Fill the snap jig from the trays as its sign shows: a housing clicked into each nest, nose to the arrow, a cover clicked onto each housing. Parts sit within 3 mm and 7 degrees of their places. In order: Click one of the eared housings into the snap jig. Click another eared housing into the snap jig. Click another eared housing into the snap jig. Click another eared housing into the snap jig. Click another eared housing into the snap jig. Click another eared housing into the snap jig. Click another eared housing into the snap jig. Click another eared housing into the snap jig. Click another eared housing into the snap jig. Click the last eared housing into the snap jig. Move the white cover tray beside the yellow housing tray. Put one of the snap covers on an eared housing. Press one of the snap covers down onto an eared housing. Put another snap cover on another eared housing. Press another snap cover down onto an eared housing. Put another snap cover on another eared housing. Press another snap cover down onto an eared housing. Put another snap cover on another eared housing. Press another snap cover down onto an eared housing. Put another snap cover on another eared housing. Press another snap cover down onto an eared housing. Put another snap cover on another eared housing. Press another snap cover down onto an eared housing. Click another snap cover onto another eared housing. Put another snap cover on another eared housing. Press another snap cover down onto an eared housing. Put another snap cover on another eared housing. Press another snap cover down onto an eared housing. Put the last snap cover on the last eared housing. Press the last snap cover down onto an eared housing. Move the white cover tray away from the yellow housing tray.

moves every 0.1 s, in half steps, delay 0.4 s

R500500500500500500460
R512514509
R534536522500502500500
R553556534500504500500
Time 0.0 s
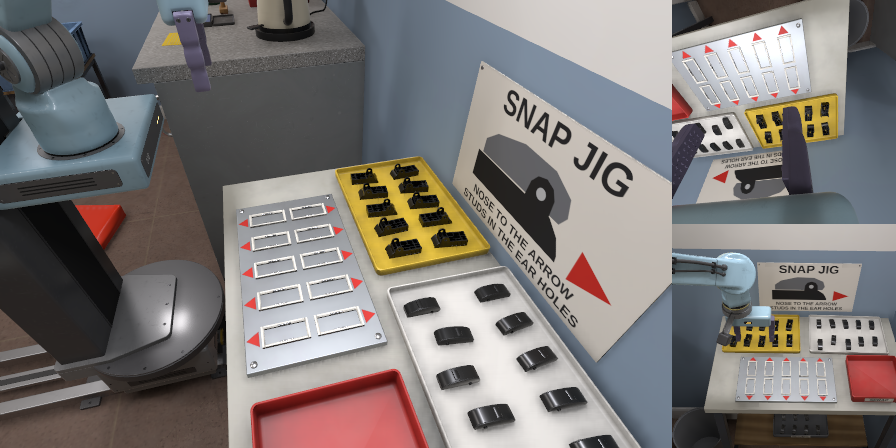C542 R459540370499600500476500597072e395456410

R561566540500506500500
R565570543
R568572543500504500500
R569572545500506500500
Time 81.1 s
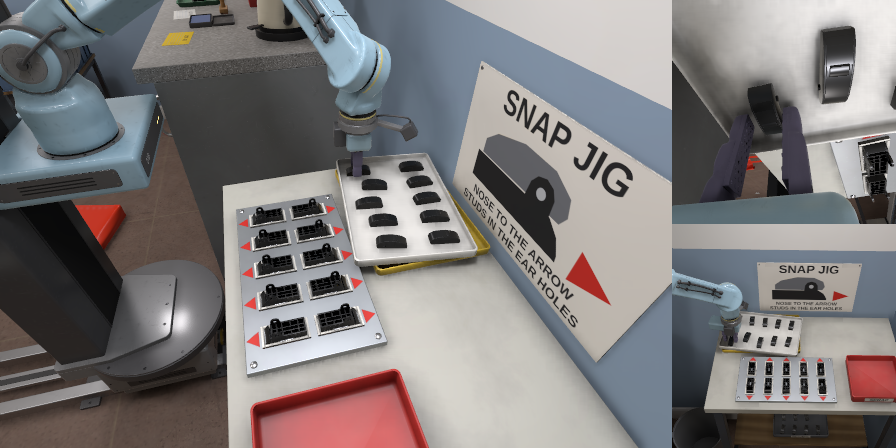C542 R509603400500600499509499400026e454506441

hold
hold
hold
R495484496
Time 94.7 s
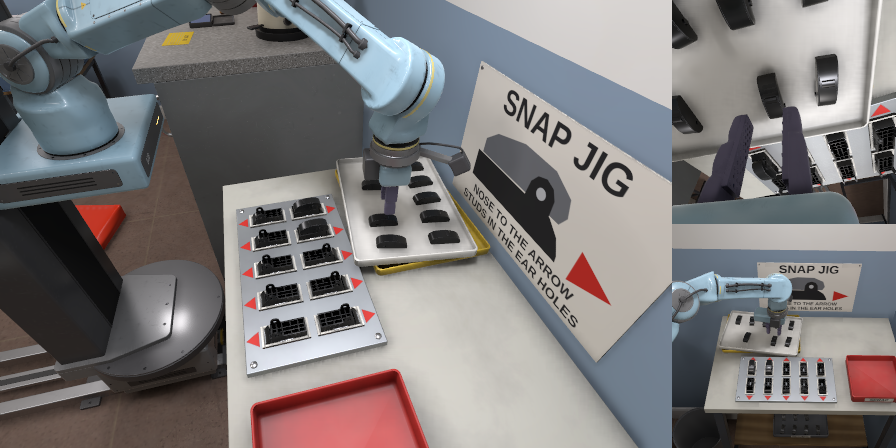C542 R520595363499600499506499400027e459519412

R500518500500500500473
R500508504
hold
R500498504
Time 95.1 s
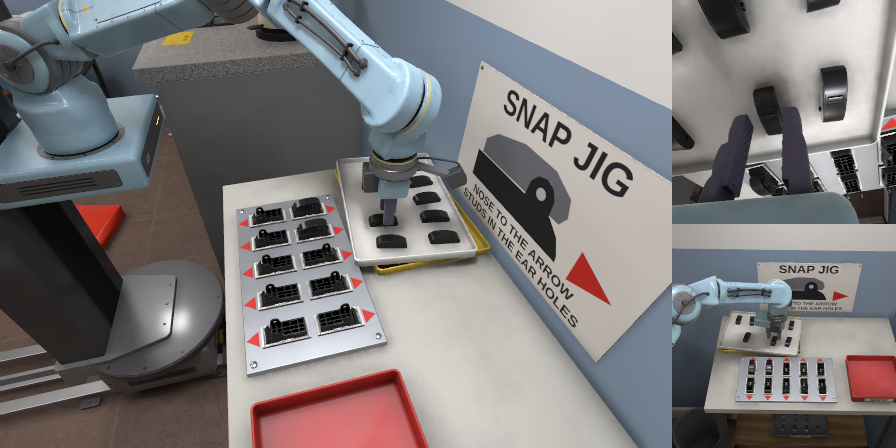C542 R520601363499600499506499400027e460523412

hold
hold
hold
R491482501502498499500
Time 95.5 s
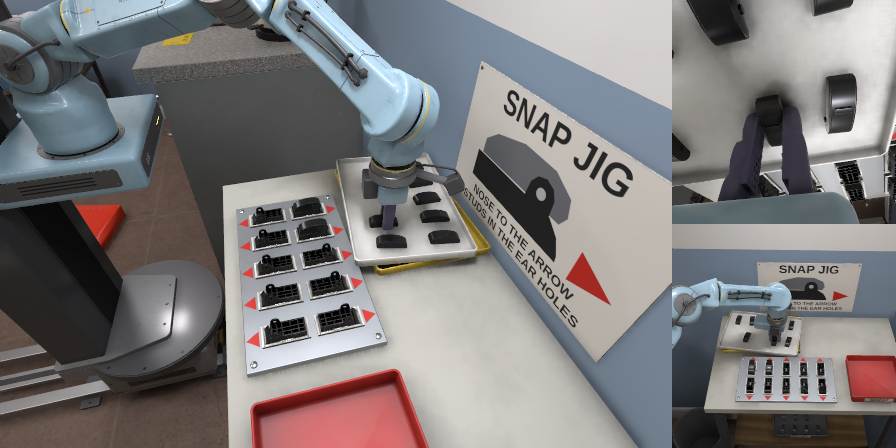C542 R520604363499600499506499400016e461524412

R476464503503496501500
R446464507505494501500
R420478511511492503500
R406490514514490503500
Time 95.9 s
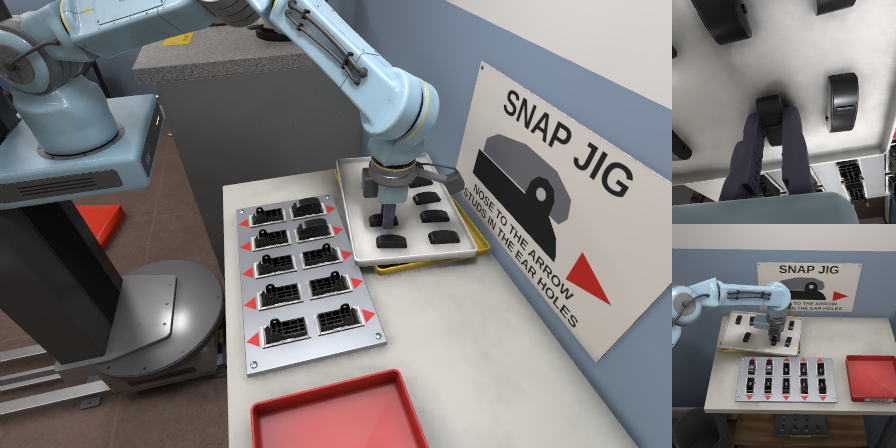C542 R520604364499600499506499400015e461524412

R402496515514490503500
R402500515514490503500
R401500513514490503500
R401502513514490503500
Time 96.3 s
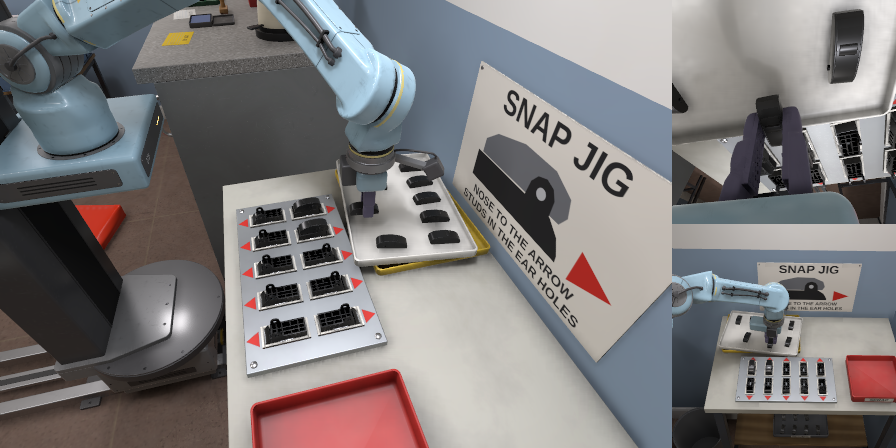C542 R509597365499600504510504401015e457511414

R405504513511490503500
R423512511510492501500
R444516508508494502500
R469512502
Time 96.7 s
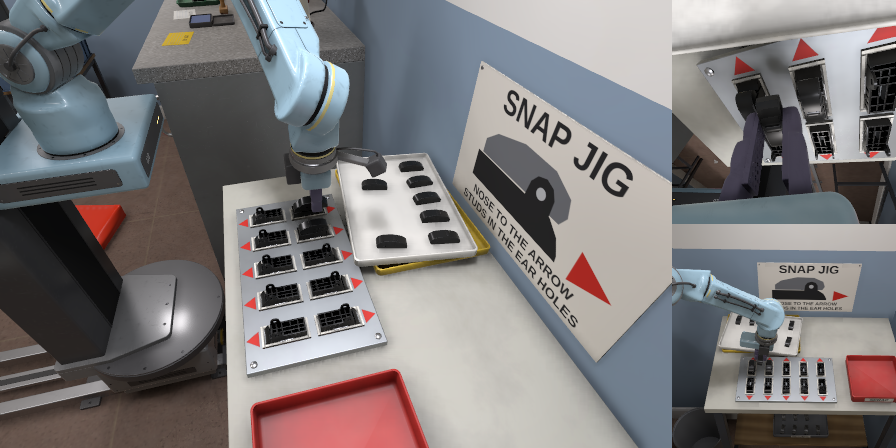C542 R488597368496599514518514403015e450498414

hold
hold
hold
R500508500
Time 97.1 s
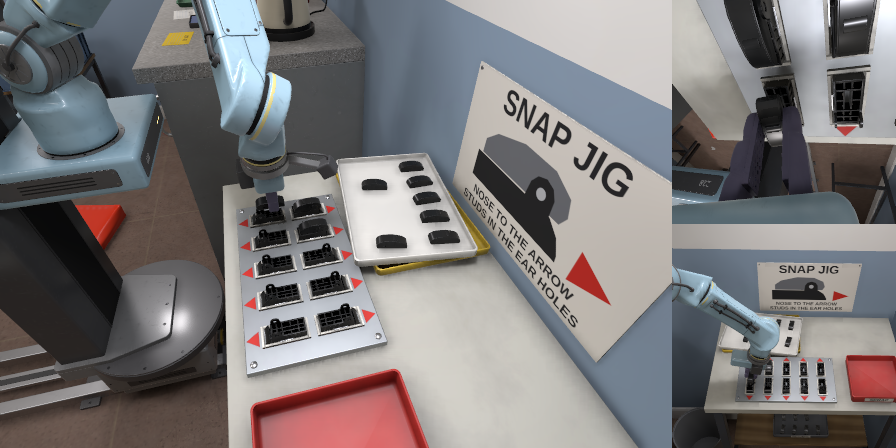C542 R471599370494598521523522405015e445491410

R502516499
R502512496501502502500
R502504492498502501500
R501504495486500497500
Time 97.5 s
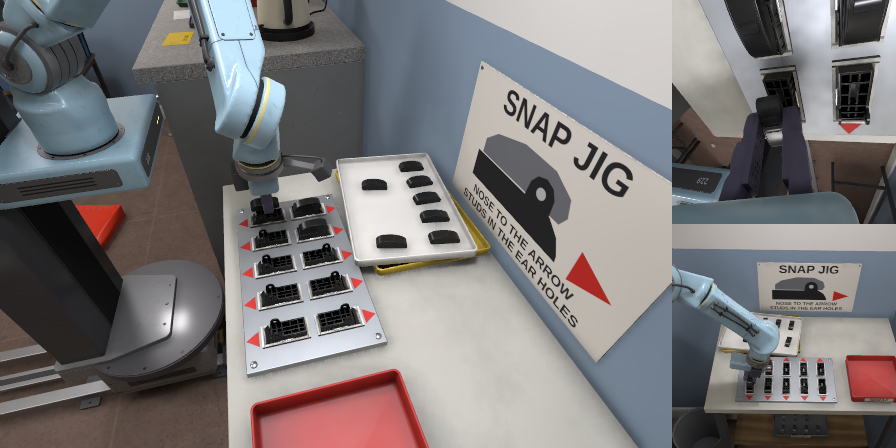C542 R470599370494597521524522405015e444491410

R501506495475498494500
R501506497469498495500
R501506497470500497500
R501504497481500500500
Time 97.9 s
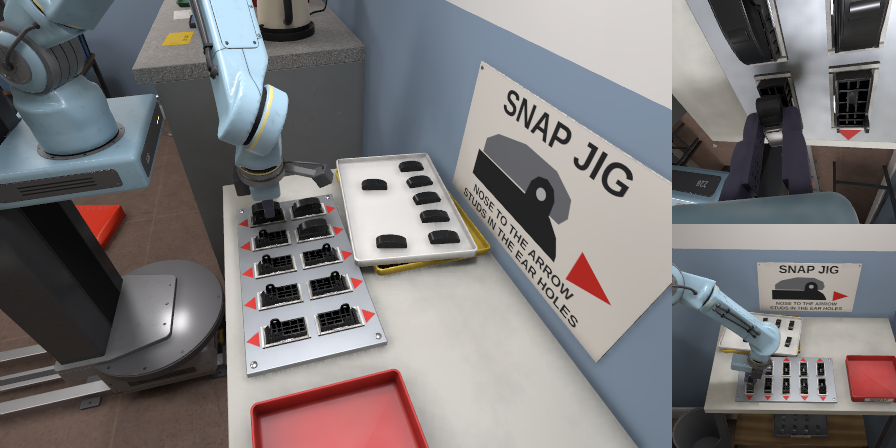C542 R470601370493598521523522405015e446493409

hold
R501500497
hold
R500500500500500500500
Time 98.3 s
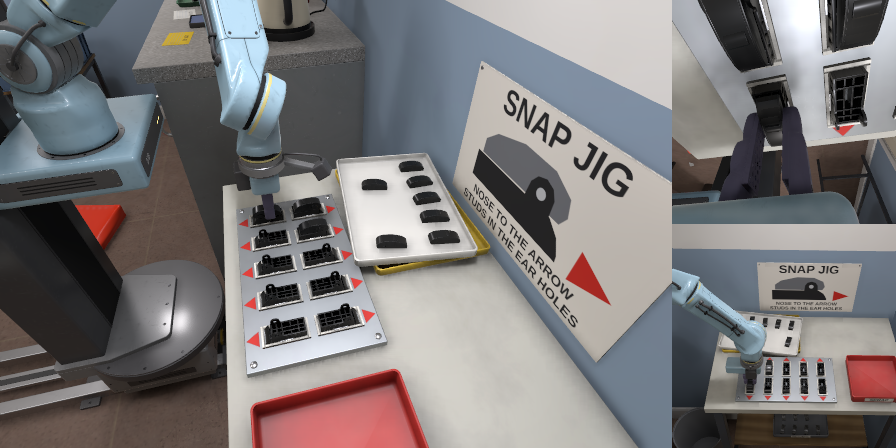C542 R470603370496600500524501403015e446492419

hold
hold
hold
R500500500500500500511
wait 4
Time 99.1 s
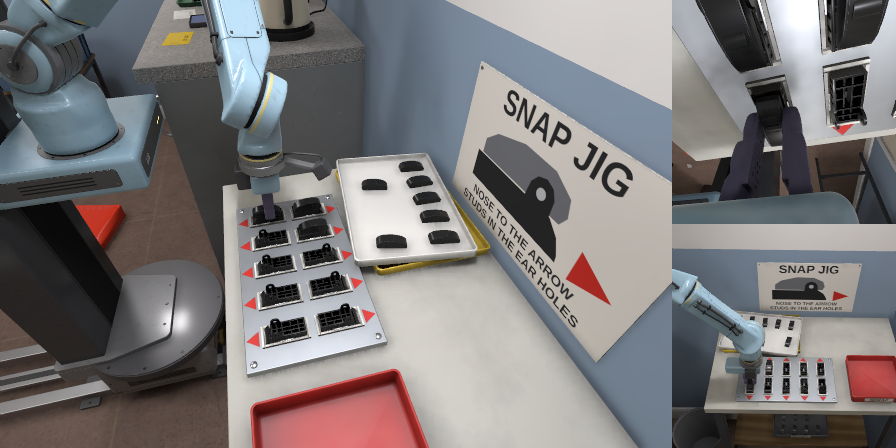C542 R470603370496600500523501403016e447492420

R501486497
R500472496499498498500
R481476504
R458494520500500496500
R467508520
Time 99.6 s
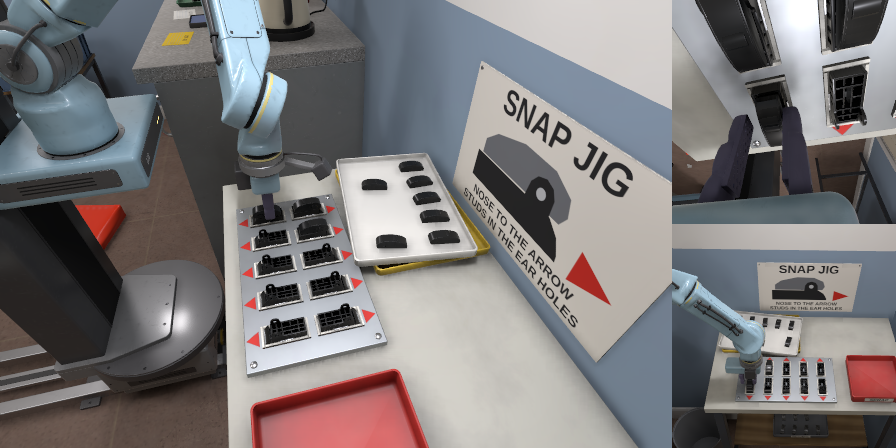C542 R470603370496600500523501403027e447492420

R491514505
R503518498502500499500
R502524499
R502524499
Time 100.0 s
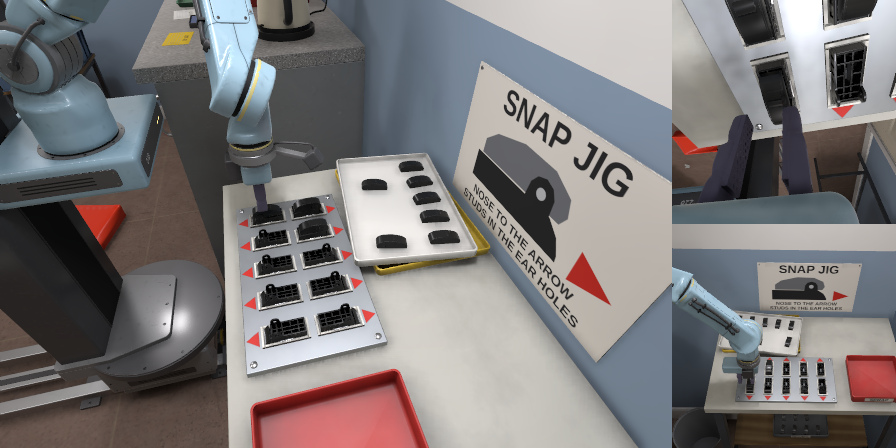C542 R466599371498600499524500403027e443487421

hold
hold
R502502499
R504486500500500500500
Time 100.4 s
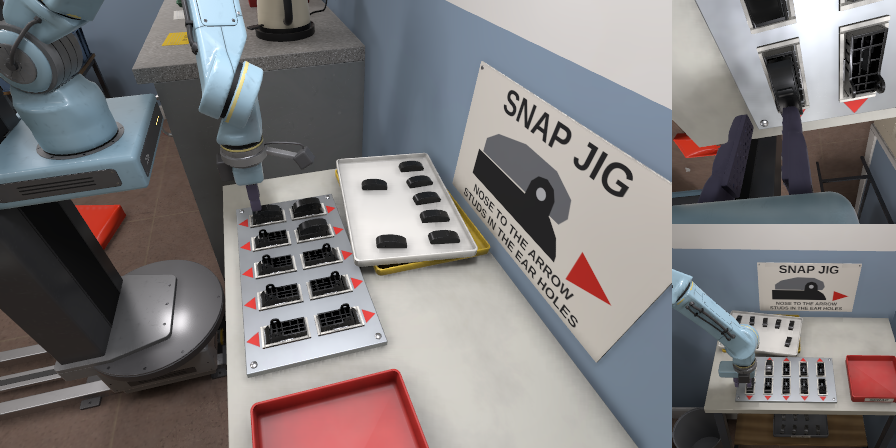C542 R464600372500600500524500403027e442486420

R530480508499504498500
R559486516500508500500
R580496524501510502500
R587496525500512500500
